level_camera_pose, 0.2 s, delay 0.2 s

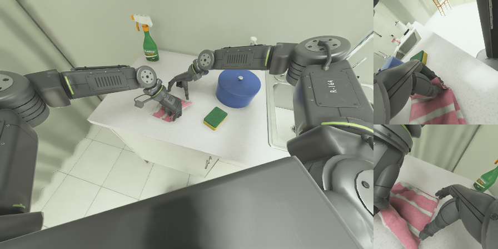R -40 440 436, -19 94 -28, -88 -4 47, 81, tips 13 -11 103, 20 89 104, 5 90 105, -8 34 55, -18 32 50. L -54 457 312, 0 100 1, -96 0 29, 0, tips 11 -30 105, 21 -41 105, 3 -41 106, -9 -36 47, -19 -35 43. Camera 1389, 0 86 52, 100 0 0
R490610359481594472412496547081t500500500i500500500m500500500r500500500l500500500 L486614328500600501404500529000t500500500i500500500m500500500r500500500l500500500

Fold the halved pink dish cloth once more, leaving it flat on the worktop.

R489615356484594470409497541081i500500501m499500500r500500499l501500499 L489614327500600501404500529025t501511499i500482501m502481499r500502505l500502505
